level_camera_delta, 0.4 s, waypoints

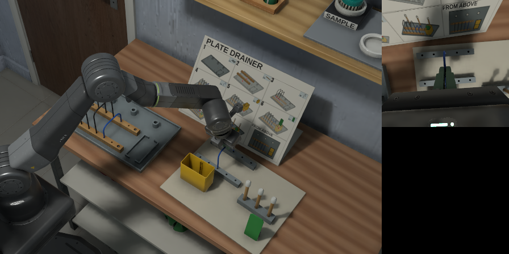R 174 1316 1014, 24 94 24, 78 -4 -62, 3. Base. Camera 1429, 3 77 64, 100 -4 0

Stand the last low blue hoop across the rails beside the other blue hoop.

R488437505500499500497 B500500500
